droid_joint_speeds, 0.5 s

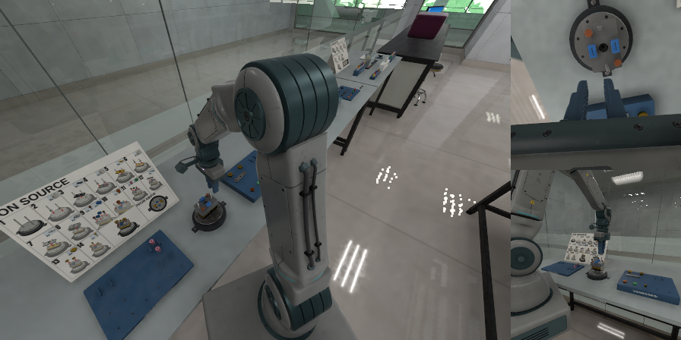R joints -3 13 12 118 0 49 -99, 457 103 175, -1 5 -100, 92 38 1, 20. Torso joints 534. Base. Camera -1 120 698, 65 -26 -71, -37 -93 0

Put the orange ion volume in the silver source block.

[0.11, 0.06, -0.20, -0.03, -0.01, -0.06, 0.38, 0.67, 0.000, 0.000, 0.000, 0.000]
